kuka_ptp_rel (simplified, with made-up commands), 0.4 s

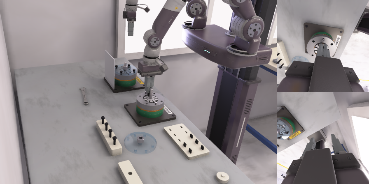R joints 33 16 19 111 0 33 -14, 348 -379 1053, 0 0 -100, -33 -94 0, 56. L joints -11 33 30 87 -1 29 -80, 463 113 954, 0 0 -100, -100 3 0, 3. Torso joints 801. Base. Camera 978 1084 1527, -38 -79 -47, -91 41 6

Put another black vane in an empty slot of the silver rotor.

L: PTP_REL {A1 0.03, A2 1.48, A3 0.35, A4 -0.80, A5 0.03, A6 -0.91, A7 -0.13}
L: GRIP(0.0)
